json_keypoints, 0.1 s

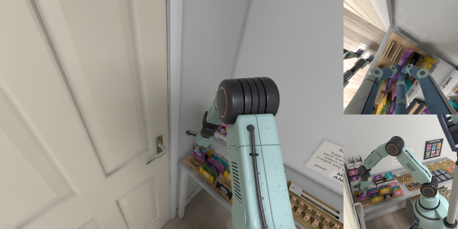R 444 -287 118, 19 -1 -98, 15 -99 4, 0, tips 0 -8 146, 5 4 146, -5 4 145. Base. Camera 47 162 744, 70 -45 -55, -54 -84 0
{"arm": {"points": [421.9, -285.9, 235.5, 442.6, -277.2, 117.2, 445.6, -297.0, 117.9], "thumb": [0.0, -8.3, 146.2], "index": [4.9, 3.5, 145.6], "middle": [-5.3, 3.7, 145.5]}, "base": [0.0, 0.0, 0.000]}

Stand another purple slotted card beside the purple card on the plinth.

{"arm": {"points": [398.9, -320.1, 256.3, 417.0, -295.1, 137.5, 424.7, -345.9, 139.1], "thumb": [0.0, 17.1, 129.2], "index": [-22.6, -13.5, 119.7], "middle": [24.3, -14.0, 119.1]}}
